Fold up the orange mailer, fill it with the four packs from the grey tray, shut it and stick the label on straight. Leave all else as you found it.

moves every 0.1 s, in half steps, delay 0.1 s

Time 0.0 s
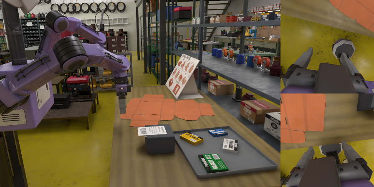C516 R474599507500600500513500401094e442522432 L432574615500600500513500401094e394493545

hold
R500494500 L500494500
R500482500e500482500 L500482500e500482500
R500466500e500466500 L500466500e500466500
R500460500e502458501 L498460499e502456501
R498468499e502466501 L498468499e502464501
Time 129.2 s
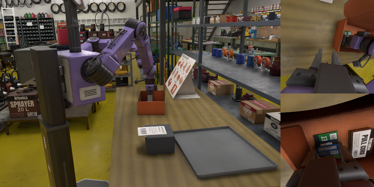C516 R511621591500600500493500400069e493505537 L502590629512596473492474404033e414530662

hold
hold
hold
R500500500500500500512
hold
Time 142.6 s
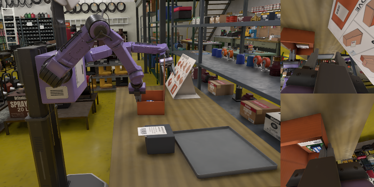C516 R493610570504587550400500509006e453502498 L547585625516575436598483505056e455537658

L457500453473512515500
L448504464472514519500
L445506468470518518500
L446504457468518518500
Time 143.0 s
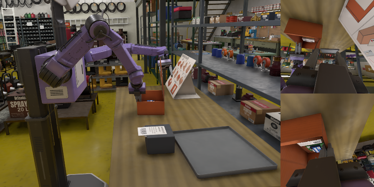C516 R493610570505587550400500509006e453502498 L540585618506566425600492501055e454539660

L450502450467516515500
L460500443463512512500
L472498438462508508500
L486496434465504507500e499534504
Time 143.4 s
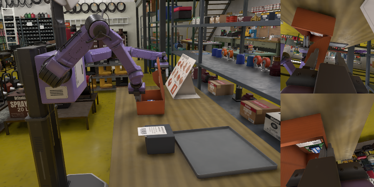C516 R493610570505587550400500509006e453502498 L532585610494550413600499492056e453543662

L496496432472502504500
L506496433480500503500
L514500437
L512500458
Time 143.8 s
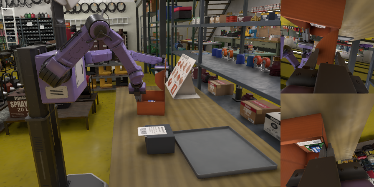C516 R493610570505587550400500509006e454502498 L531584598492535407600500491056e454548662

L508500477
hold
hold
hold
hold
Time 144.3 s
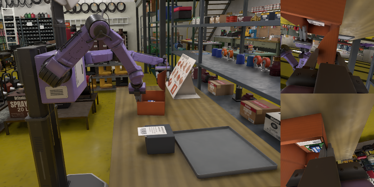C516 R493610570505587550400501509006e454502498 L532584594492535407600500491056e455548659

hold
L506504500
hold
L506504500
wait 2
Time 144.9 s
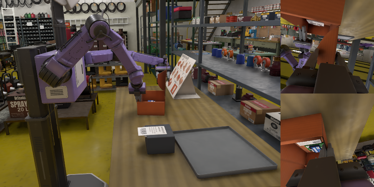C516 R493610570505587550400501509006e454502498 L532584595492535407600500491056e456549659

L504502495499508502460
L505500491499514502460
L507500490500512500460
hold
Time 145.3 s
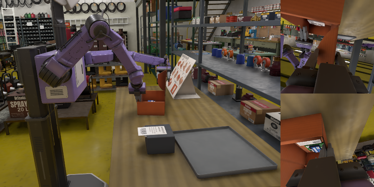C516 R493610570505587550400501509006e454502498 L533584594487534407599500487056e458550656

L503500497500502500500
L502502501500500500461
hold
hold
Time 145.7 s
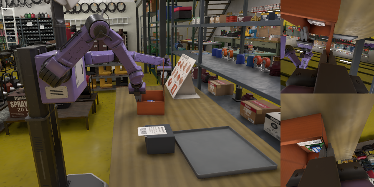C516 R493610570505587550400500509006e454502498 L533584594485534407599499484008e459550653

hold
L504502495499498502500
hold
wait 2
R500514500500500500540
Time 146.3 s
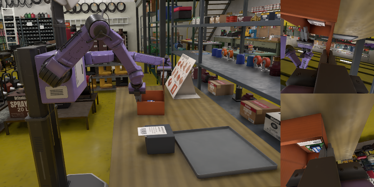C516 R493610570505587550400500509006e454502498 L533584594485534407599499484008e459550653

R500514500500500500540
R499508502502500501539
L500502500
R500498500
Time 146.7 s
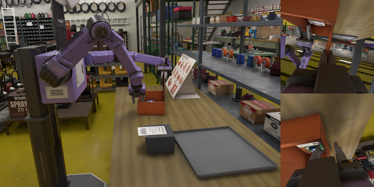C516 R493611570505587550400500509048e454503498 L533584593485534407599500485008e459550653

R500500500500500500500
R501484496
R499452487
R501430469
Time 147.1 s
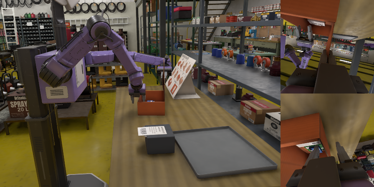C516 R493611570504586550400500509056e454502498 L533584593486534407599500485007e459550653

R503428445499502498500
R511440418499502496500
R517452397500504494500
R525460384500504494500
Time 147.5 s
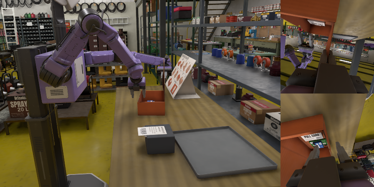C516 R494599562506587550400502510056e446495491 L533584593486534407599500485007e459550653

R533466383498504493500e460492422
R548472389498504493500
R571478397498506491500
R589484407498506491500
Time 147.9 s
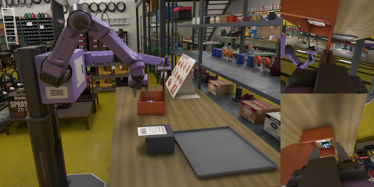C516 R499593543511586549401506512056e439493478 L533584593486534407599500485007e459550654

R600486412498506491500
R585490428498504493500
R552492455
hold
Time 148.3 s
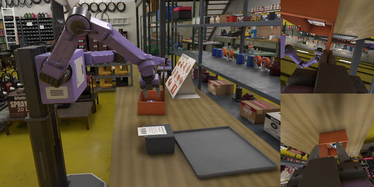C516 R514590528517586549402511515056e441497472 L533584593486534407599500485007e459550654

hold
hold
hold
hold
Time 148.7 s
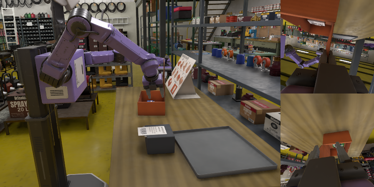C516 R517589525518586548402512515056e442497471 L533584593486534407599500485007e459550654

hold
R503502503
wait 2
R499500502
hold
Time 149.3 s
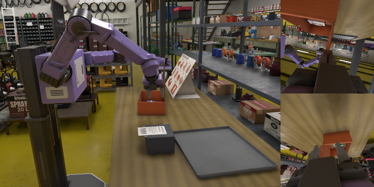C516 R517589526518586548402512515056e442497472 L533584593486534407599500485007e459550654

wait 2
R544492490507504496500
R588484481513506491500
R623478477520508487500
R625476486522508488500
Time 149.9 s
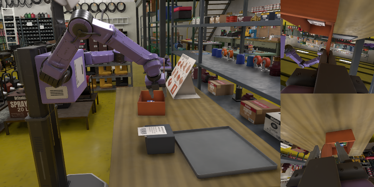C516 R523588525520584551402513517056e445500470 L533584593486534407599500485007e459550654

R589480517526504491500
R544486550528500497500
R495494563532492505500
R463500558535486510500
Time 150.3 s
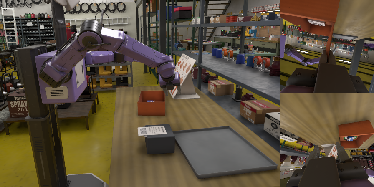C516 R539585526525575561404515522056e453509468 L533584593486534407599500485007e459550654

R448502552538482513500
R445502555540480511500
R452500567543482510500
R462498576544486506500
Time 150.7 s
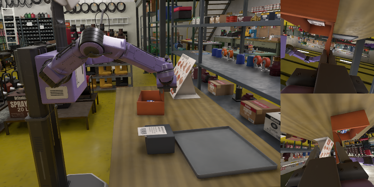C516 R532585535515562577401505515056e454517462 L533584594485534407599500484008e459551653

R480496579543492502500
R497494578538496498500
R512494574528500497500
R520496568517500499500
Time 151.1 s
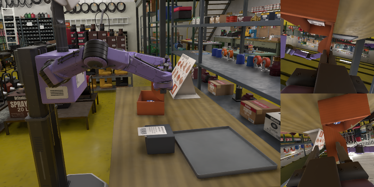C516 R528584548508541591400500509056e458527459 L533584594485534407599500484008e459550653

R519498549
hold
hold
hold
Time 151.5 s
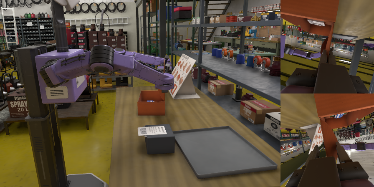C516 R530584557508534594400500508056e462531464 L533584593486534407599500485007e459550654

hold
R503498505500494500460
R506498508500488500460
R506498508500488500460
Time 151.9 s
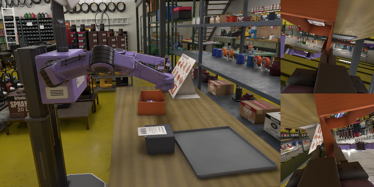C516 R531584558506534594400500506027e462531464 L533584593487534407599500486007e459550654

R505500504500492500484
hold
R503500503500502500500
hold
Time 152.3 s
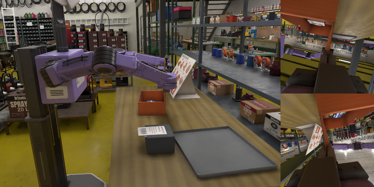C516 R531584558501534594400500501008e464533467 L533584593487534407599500486007e459550654

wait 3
L497502497500502500540
L497502497500502500540
L499502498500502500537
L500500500
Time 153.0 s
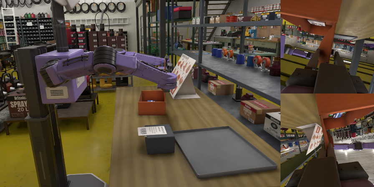C516 R531584559502534594400500502008e464533467 L533584593486534407599500485047e459550654

hold
hold
L500498515500496500500
L502496538502490499500
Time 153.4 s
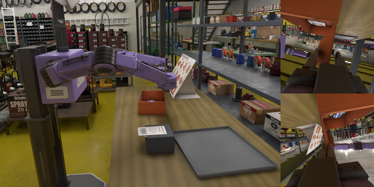C516 R531584559502534594400500502008e464533467 L533584593486534407599500485056e459551653

L503494569506488500500
L502490594511490499500
L502490588513494499500
L501492556
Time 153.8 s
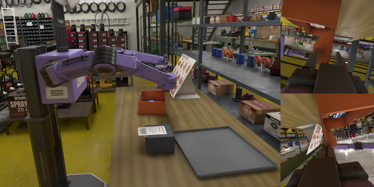C516 R531584559502534594400500502008e464533467 L534583605491538408600500491056e456549658

hold
hold
hold
L500500500
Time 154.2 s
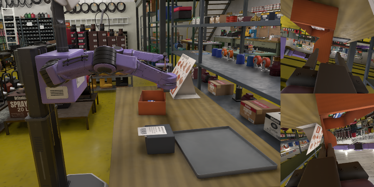C516 R531584559502534594400500502008e464533467 L534583610492540409600500492056e455547660

hold
R498500499499500498500 L487492515507506490460
R496500499500500494500 L464476540520516472460
R490502499498500487500 L442462556530524459460
R481502501496500476500 L428456556536530452484e432446570
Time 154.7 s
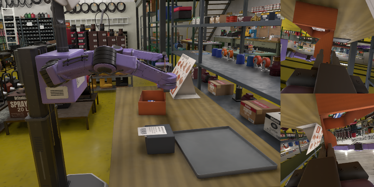C516 R531584559502534594400501502008e464532467 L532581612492545411599495488016e453545662

R475504501497500466500e481500463 L424458541538536453500
R468508501496500457500e477504456 L421460523541540451500
R464512502495500451500e474512451 L418460504543544452500
R462516504495500445500 L415462491542548454500
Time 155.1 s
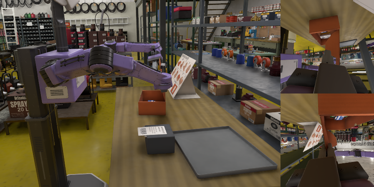C516 R528584559509535593402519502008e461532462 L519574620491565425590473466000e441536674

R460520503494498440500 L415464478541550458500
R460524503495498438500 L418468466543552460500
R462526502494498440500 L422472453541552464500
R466528501495498445500 L428478438540554468500
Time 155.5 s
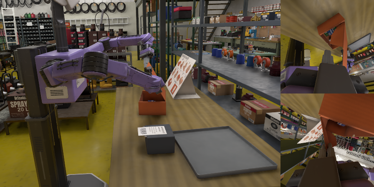C516 R521587560521533592414552501008e456536453 L505568617493584446568464436000e431530679

R473528501496498449500 L432484425539554474500e510464478
R477526502498498456500 L436488411538554477500e527458462
R483522501497500466500 L442492404537554479500e537454450
R490516499498500477500 L449496400534552483500e543448435
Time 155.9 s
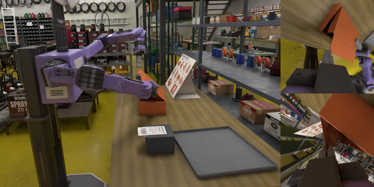C516 R516591560530527591435576499008e452548446 L493565605495595469537473411000e432524676

R494510498500500485500 L462504398531546486500e551450423
L476510395526540489500e556456412
L487516392523536492500e559462402
L493518392520532495500e557470394
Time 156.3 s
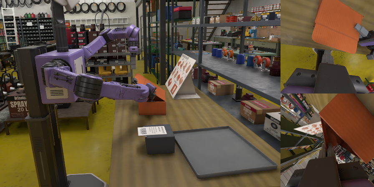C516 R515593560533524591444583498008e451554444 L486565588498599489508489401000e440515663

L509526409516526494500e552488407
L535542441509514492500
R500502500 L541554474501506488500
L520562495499502483500
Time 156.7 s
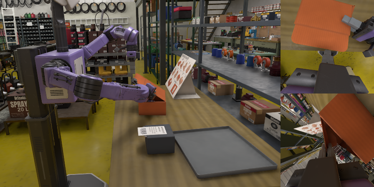C516 R515593560533524591444583499008e451554444 L487569572501600500492500400000e449512647

L497568503496500476500e503522526
L491574504497498468500e499524533
L501576502494498461500
L516572502495498459500
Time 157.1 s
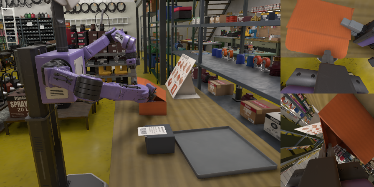C516 R515594560534524591445583499008e450554444 L488580571514599499491501400000e451515649

L525562501495500459500
L531554501496500462500
L538544498495500465500e512522501
L542534497496500472500e513524499
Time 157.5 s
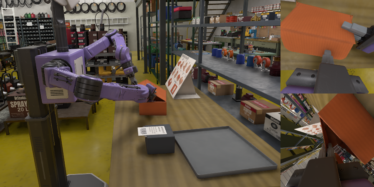C516 R515594560535524591445583499008e450555444 L491591571537593497491500400000e451518651

R495498503500496500500 L540528499496500478500e513522498
R493502502501496496500 L529522500499498483500e511518497
R491506504499496489500 L516524502499498487500e509514496
R487512502499496481500 L505528504
